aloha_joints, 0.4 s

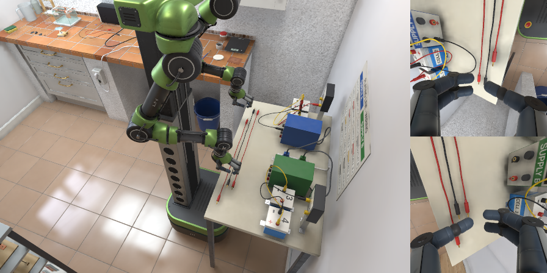R joints -18 -38 122 3 -94 17, 256 -175 97, 49 0 -87, 87 1 49, 15, tips 0 -17 129, 12 15 131, -12 15 130. L joints 7 -48 129 -10 -89 -4, 205 272 117, 50 15 -86, -87 5 -49, 15, tips 0 17 129, 12 -15 130, -12 -15 130. Torso joints 836. Base. Camera 418 -864 1180, -26 60 -76, 94 35 -4
[0.127, -0.846, 2.244, -0.170, -1.558, -0.064, 0.12, 0.000, 0.017, 0.129, 0.012, -0.015, 0.130, -0.012, -0.015, 0.130, -0.314, -0.670, 2.131, 0.058, -1.636, 0.303, 0.12, 0.000, -0.017, 0.129, 0.012, 0.015, 0.131, -0.012, 0.015, 0.130, 0.836, 0.000, 0.000, 0.000]

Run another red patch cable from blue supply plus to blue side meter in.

[0.126, -0.846, 2.244, -0.171, -1.559, -0.065, 0.12, 0.000, 0.017, 0.130, 0.012, -0.016, 0.131, -0.012, -0.016, 0.130, -0.309, -0.670, 2.130, 0.058, -1.636, 0.300, 0.12, 0.000, -0.017, 0.129, 0.012, 0.016, 0.131, -0.012, 0.016, 0.131, 0.836, 0.000, 0.000, -0.001]
